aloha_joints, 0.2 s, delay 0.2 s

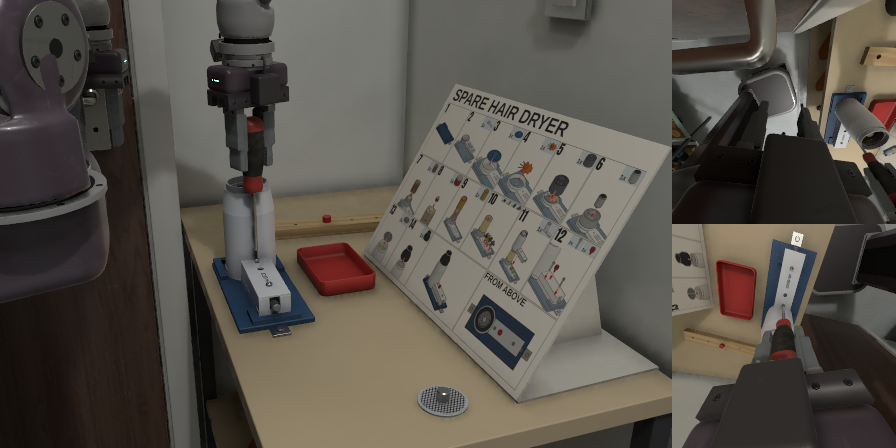R joints -37 24 26 89 1 40 119, 389 60 194, 0 1 -100, -99 -13 0, 30. L joints 22 -8 33 134 0 21 38, 251 267 202, 0 0 -100, 86 -51 0, 43. Torso joints 738. Base. Camera -19 -718 429, 54 77 -35, 82 -57 0
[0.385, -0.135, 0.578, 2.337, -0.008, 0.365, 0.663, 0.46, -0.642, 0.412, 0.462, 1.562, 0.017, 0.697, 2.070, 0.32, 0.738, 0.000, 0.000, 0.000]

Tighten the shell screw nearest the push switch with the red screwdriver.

[0.385, -0.134, 0.577, 2.337, -0.008, 0.366, 0.663, 0.46, -0.634, 0.416, 0.461, 1.564, 0.034, 0.689, 2.795, 0.00, 0.737, 0.000, 0.000, 0.001]
